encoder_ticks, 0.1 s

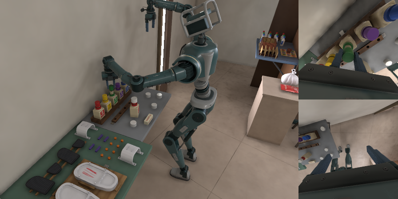R joints 141 27 -128 65 -47 101 -153, 505 -237 463, 0 0 -100, 0 -100 0, 110. L joints 75 41 -64 70 -106 100 153, 567 312 176, 1 0 -100, -78 -62 0, 33. Torso joints 414. Base. Camera -225 1368 985, 34 -74 -58, -91 -42 1
3651,2356,590,2790,1517,3196,306,110,2902,2518,1316,2848,841,3188,3794,33,414,0,0,2048

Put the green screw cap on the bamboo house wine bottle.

3651,2356,590,2790,1517,3196,306,110,2896,2518,1315,2848,839,3181,3794,0,414,0,0,2048
